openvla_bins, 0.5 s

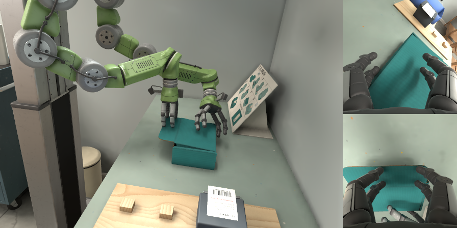R -6 24 1054, -1 92 40, 15 -40 91, 70, tips 18 -43 147, 18 43 147, -18 43 147, -18 -42 146. L 166 64 1030, -3 90 -44, -80 -28 -53, 100, tips 19 58 147, 18 -58 147, -18 -58 147, -18 57 147. Base. Camera 1381, 7 -91 -41

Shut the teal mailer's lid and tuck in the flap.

104 160 146 132 119 148 142 128 128 128 128 128 128 128 128 128 128 128 128 119 131 135 127 173 107 202 128 128 128 128 128 128 128 128 128 128 128 128 128 128 128
